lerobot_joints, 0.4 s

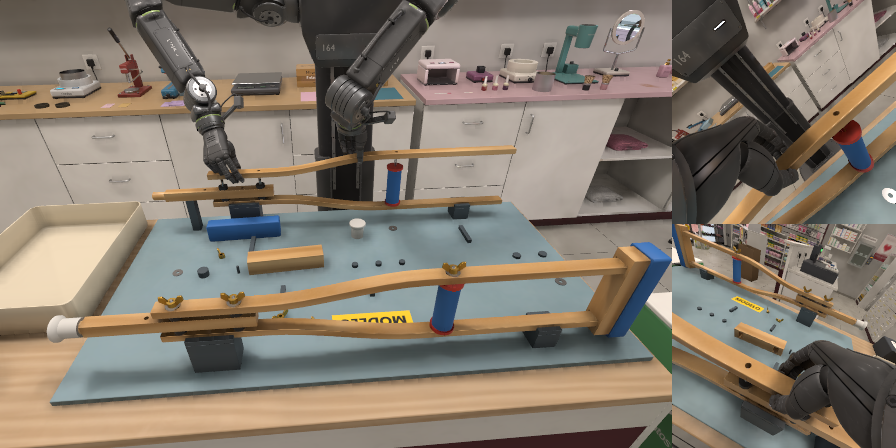R joints -46 112 -4 124 -4 -15 130, 386 -300 157, -8 36 -93, 100 0 -9, 16, tips 11 25 104, 20 56 106, 5 51 105, -8 36 47, -19 35 43. L joints 102 -9 -139 73 157 -80 -136, 388 -9 194, -9 10 -99, 99 -9 -10, 18, tips 12 -26 104, 16 -57 105, 3 -56 105, -11 -55 102, -23 -54 92. Torso joints 920. Base. Camera 1207 -118 551, -83 5 -55, 7 100 -1
{"right_j1.pos": -45.7, "right_j2.pos": 112.1, "right_j3.pos": -4.2, "right_j4.pos": 124.2, "right_j5.pos": -4.1, "right_j6.pos": -14.8, "right_j7.pos": 129.7, "right_grip.pos": 20, "right_thumb_x.pos": 11.4, "right_thumb_y.pos": 25.0, "right_thumb_z.pos": 104.3, "right_index_x.pos": 19.7, "right_index_y.pos": 55.7, "right_index_z.pos": 105.9, "right_middle_x.pos": 5.4, "right_middle_y.pos": 51.2, "right_middle_z.pos": 104.5, "right_ring_x.pos": -8.3, "right_ring_y.pos": 36.3, "right_ring_z.pos": 46.7, "right_little_x.pos": -18.6, "right_little_y.pos": 35.4, "right_little_z.pos": 42.9, "left_j1.pos": 102.0, "left_j2.pos": -8.6, "left_j3.pos": -139.2, "left_j4.pos": 72.9, "left_j5.pos": 156.9, "left_j6.pos": -80.0, "left_j7.pos": -136.2, "left_grip.pos": 22, "left_thumb_x.pos": 12.4, "left_thumb_y.pos": -26.4, "left_thumb_z.pos": 103.7, "left_index_x.pos": 16.3, "left_index_y.pos": -57.1, "left_index_z.pos": 105.0, "left_middle_x.pos": 3.2, "left_middle_y.pos": -56.2, "left_middle_z.pos": 105.1, "left_ring_x.pos": -11.5, "left_ring_y.pos": -55.3, "left_ring_z.pos": 102.3, "left_little_x.pos": -22.5, "left_little_y.pos": -53.5, "left_little_z.pos": 91.6, "t1.pos": 920.4, "forward.pos": 0.0, "left.pos": 0.0, "turn_left.pos": 0.0}

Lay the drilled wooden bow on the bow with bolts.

{"right_j1.pos": -52.7, "right_j2.pos": 109.9, "right_j3.pos": 1.5, "right_j4.pos": 122.2, "right_j5.pos": -5.7, "right_j6.pos": -15.2, "right_j7.pos": 129.0, "right_grip.pos": 1, "right_thumb_x.pos": 12.4, "right_thumb_y.pos": 45.6, "right_thumb_z.pos": 97.3, "right_index_x.pos": 17.9, "right_index_y.pos": 40.8, "right_index_z.pos": 100.9, "right_middle_x.pos": 5.2, "right_middle_y.pos": 45.5, "right_middle_z.pos": 101.8, "right_ring_x.pos": -8.3, "right_ring_y.pos": 36.1, "right_ring_z.pos": 46.6, "right_little_x.pos": -18.2, "right_little_y.pos": 35.0, "right_little_z.pos": 42.8, "left_j1.pos": 98.8, "left_j2.pos": -8.4, "left_j3.pos": -138.4, "left_j4.pos": 70.7, "left_j5.pos": 154.4, "left_j6.pos": -80.2, "left_j7.pos": -135.8, "left_grip.pos": 3, "left_thumb_x.pos": 11.4, "left_thumb_y.pos": -60.5, "left_thumb_z.pos": 85.7, "left_index_x.pos": 16.7, "left_index_y.pos": -34.1, "left_index_z.pos": 96.0, "left_middle_x.pos": 3.7, "left_middle_y.pos": -43.5, "left_middle_z.pos": 99.6, "left_ring_x.pos": -10.8, "left_ring_y.pos": -49.8, "left_ring_z.pos": 100.7, "left_little_x.pos": -22.7, "left_little_y.pos": -54.2, "left_little_z.pos": 91.6, "t1.pos": 921.2, "forward.pos": 0.0, "left.pos": 0.0, "turn_left.pos": 0.0}
